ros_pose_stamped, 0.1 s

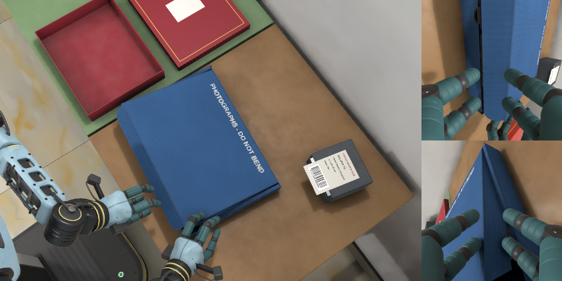R 428 -241 88, 81 31 -50, -31 -49 -81, 24, tips 18 -21 131, 19 20 131, -19 20 131, -19 -20 131. L 349 -114 111, 71 -13 -70, 69 -12 72, 25, tips 19 21 131, 19 -20 131, -19 -20 131, -19 20 131. Base. Camera 331 -358 1221, 19 23 -95, 79 -61 1
right_pose: {position: {x: 0.4284, y: -0.2405, z: 0.0879}, orientation: {x: -0.789, y: 0.357, z: -0.352, w: 0.354}}
right_gripper: {position: 0.0241}
right_thumb: {thumb_x: 0.0182, thumb_y: -0.0205, thumb_z: 0.1315}
right_index: {index_x: 0.0186, index_y: 0.0198, index_z: 0.1310}
right_middle: {middle_x: -0.0186, middle_y: 0.0199, middle_z: 0.1312}
right_ring: {ring_x: -0.0186, ring_y: -0.0203, ring_z: 0.1310}
left_pose: {position: {x: 0.3493, y: -0.1141, z: 0.1113}, orientation: {x: 0.705, y: 0.593, z: 0.249, w: 0.299}}
left_gripper: {position: 0.0247}
left_thumb: {thumb_x: 0.0185, thumb_y: 0.0206, thumb_z: 0.1310}
left_index: {index_x: 0.0186, index_y: -0.0202, index_z: 0.1310}
left_middle: {middle_x: -0.0186, middle_y: -0.0203, middle_z: 0.1311}
left_ring: {ring_x: -0.0186, ring_y: 0.0200, ring_z: 0.1309}
base: {forward: 0.0000, left: 0.0000, turn_left: 0.000}

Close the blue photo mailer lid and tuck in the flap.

right_pose: {position: {x: 0.4287, y: -0.2409, z: 0.0880}, orientation: {x: -0.790, y: 0.357, z: -0.353, w: 0.354}}
right_thumb: {thumb_x: 0.0182, thumb_y: -0.0210, thumb_z: 0.1311}
right_index: {index_x: 0.0186, index_y: 0.0203, index_z: 0.1306}
right_middle: {middle_x: -0.0186, middle_y: 0.0193, middle_z: 0.1316}
right_ring: {ring_x: -0.0186, ring_y: -0.0184, ring_z: 0.1310}
left_pose: {position: {x: 0.3497, y: -0.1146, z: 0.1114}, orientation: {x: 0.705, y: 0.593, z: 0.249, w: 0.299}}
left_gripper: {position: 0.0246}
left_thumb: {thumb_x: 0.0185, thumb_y: 0.0209, thumb_z: 0.1311}
left_index: {index_x: 0.0186, index_y: -0.0202, index_z: 0.1311}
left_middle: {middle_x: -0.0186, middle_y: -0.0199, middle_z: 0.1311}
left_ring: {ring_x: -0.0186, ring_y: 0.0203, ring_z: 0.1310}
